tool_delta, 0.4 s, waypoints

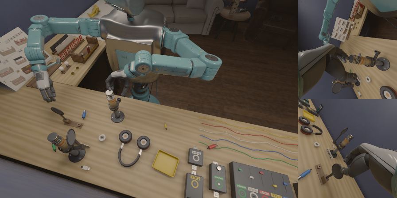R -499 592 451, 3 98 -21, 28 -21 -94, 21, tips 15 29 124, 21 65 125, 4 66 125. L -152 532 444, -25 92 -31, 86 7 -51, 52, tips 15 -13 124, 21 -81 125, 4 -80 125. Base. Camera 823, 0 80 60, 100 0 0

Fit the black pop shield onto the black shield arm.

R482526506515519556502t500498500i500501500m500500500 L506620489490499457501t500500500i500500500m500500500 B500500500
